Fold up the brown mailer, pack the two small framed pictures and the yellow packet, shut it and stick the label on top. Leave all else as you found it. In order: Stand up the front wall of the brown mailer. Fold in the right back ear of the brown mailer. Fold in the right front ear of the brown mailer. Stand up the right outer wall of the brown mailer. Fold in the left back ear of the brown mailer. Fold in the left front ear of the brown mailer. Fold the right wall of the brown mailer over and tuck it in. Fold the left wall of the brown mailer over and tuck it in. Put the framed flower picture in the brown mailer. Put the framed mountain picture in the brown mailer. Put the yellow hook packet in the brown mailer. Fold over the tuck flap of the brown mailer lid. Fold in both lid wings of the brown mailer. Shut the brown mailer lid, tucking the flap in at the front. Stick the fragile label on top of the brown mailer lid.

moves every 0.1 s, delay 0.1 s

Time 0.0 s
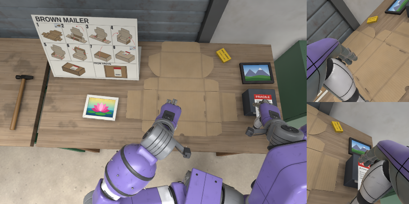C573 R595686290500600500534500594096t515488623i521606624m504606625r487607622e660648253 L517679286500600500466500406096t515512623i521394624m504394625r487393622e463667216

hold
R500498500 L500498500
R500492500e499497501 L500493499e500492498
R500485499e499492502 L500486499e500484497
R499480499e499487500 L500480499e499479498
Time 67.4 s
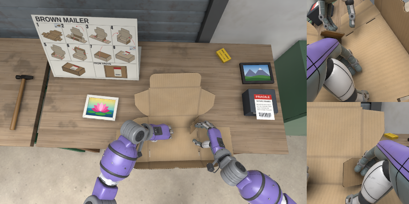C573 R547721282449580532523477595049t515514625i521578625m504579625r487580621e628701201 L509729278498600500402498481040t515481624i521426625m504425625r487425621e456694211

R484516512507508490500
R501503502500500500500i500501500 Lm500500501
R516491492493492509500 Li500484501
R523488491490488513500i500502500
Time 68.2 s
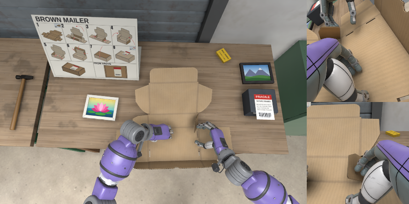C573 R552720279441578522517485597049t515514625i521579625m504579625r487580621e635696198 L509729278498600500402498481040t515481624i521426625m504425625r487425621e456694211

R541500472484488506500
R538502465489492502500
R534506456493495499500
R527508451495496499500
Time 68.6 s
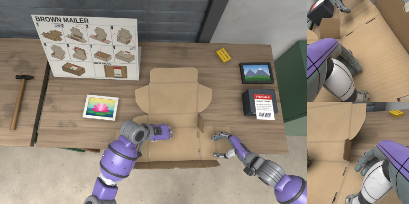C573 R569720265434575497502506600049t515514625i521579625m504579625r487580621e652680188 L509729278498600500402498481040t515481624i521426625m504425625r487425621e456694211

R519507449496497499500 Lm501501501
R504506455
R489506464 Lm501502501
R476505482
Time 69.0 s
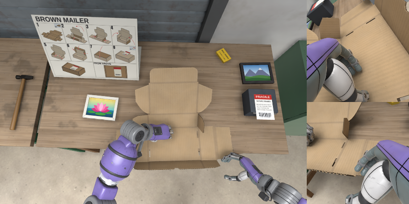C573 R577722244435576491499510599049t515515625i521579625m504579625r487580621e661669172 L509728278498600500402498481040t515481624i521426625m504425625r487425621e456694211

R471503500e491522516
R481497515e490517520 Lm500502501
R494491523
R496489526
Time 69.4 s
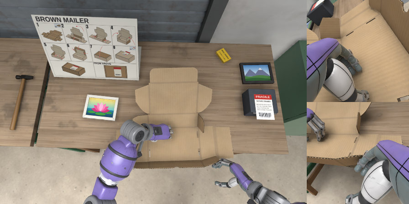C573 R567723241435576491498511599049t515515625i521579625m504579625r487580621e659675176 L509728278498600500402498481040t515481624i521426625m504425625r487425621e456694212

R491491525500499499500
R484492523501498497500i500501500
R479495519502496495500
R475498511504493492500 Lm500502501
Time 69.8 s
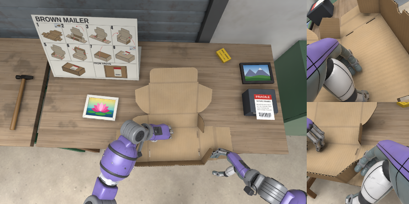C573 R563718251437577490497511599049t515515625i521578625m504579625r487580621e654679185 L509728278498600500402498481040t515481624i521426625m504425625r487425621e456694212

R473502501505491490500
R473506493505490490500i500502500
R477510488505491491500
R481513484506492492500 Li500483502
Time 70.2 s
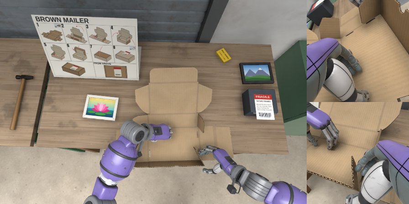C573 R553719252450586488485505599049t515515625i521580625m504579625r487580621e646685195 L509728278498600500402498481040t515481624i521426625m504425625r487425621e456694212

R488511487504494495500
R505499505498502502500e504494499
R522489521494510509500i500499501 Li500483500
R533489524496516512500
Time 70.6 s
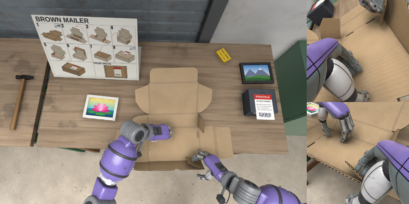C573 R549722248455589489480502598050t515515625i521581625m504579625r487580621e644687197 L509728278498600500402498481039t515481624i521426627m504426626r487425621e456694212

R536497518499520512500i500499500
R537501513502523511500
R536504509504524510500 Lm500499500
R532506500505523510500
